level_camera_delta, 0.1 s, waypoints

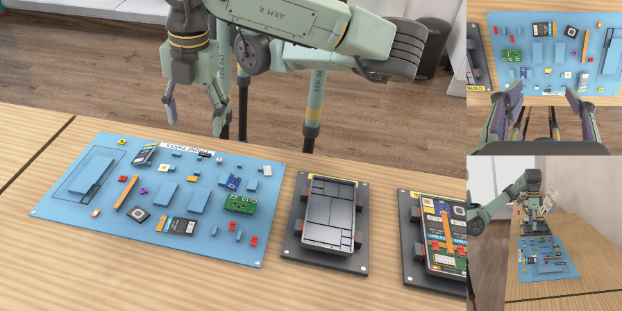R -70 419 582, 0 100 0, -97 0 26, 77. Camera 1433, 0 66 75, 100 0 0

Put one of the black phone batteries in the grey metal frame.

R460520520489461501500
